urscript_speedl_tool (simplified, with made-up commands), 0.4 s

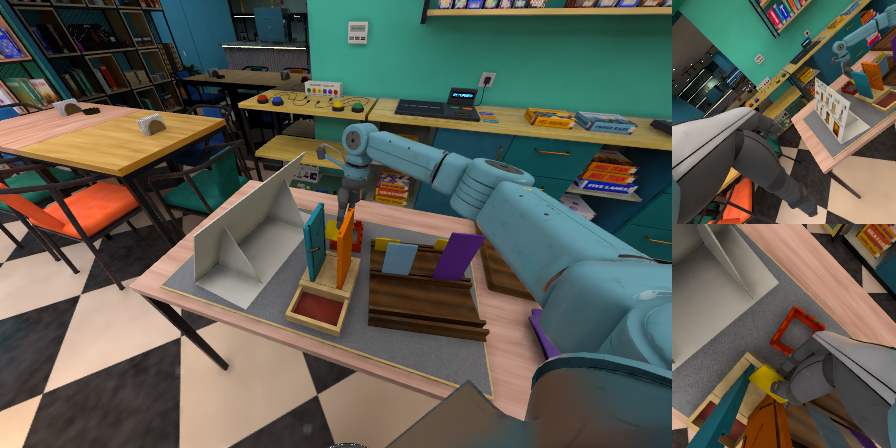R 12 408 449, -27 66 -71, 20 75 63, 0, tips 15 38 124, 21 53 126, 4 54 125. L -575 10 120, 7 99 9, -29 10 -95, 96, tips 15 12 123, 21 -106 124, 4 -106 125. Base. Head -28 42. Camera 1314, 0 67 74, 100 0 0

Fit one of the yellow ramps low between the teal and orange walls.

right: speedl(in_tool([-0.003, 0.001, 0.026, 0.00, 0.00, 0.00]), a=5)
right: rq_move(255)
right: set_thumb([0.000, 0.000, 0.000])
right: set_index([0.000, 0.000, 0.000])
right: set_middle([0.000, 0.000, 0.000])
left: speedl(in_tool([0.000, 0.000, 0.000, 0.00, 0.00, 0.00]), a=5)
left: rq_move(0)
left: set_thumb([0.000, 0.000, 0.000])
left: set_index([0.000, 0.000, 0.000])
left: set_middle([0.000, 0.000, 0.000])
set_base([0.000, 0.000, 0.000])
set_head([0.00, 0.00])
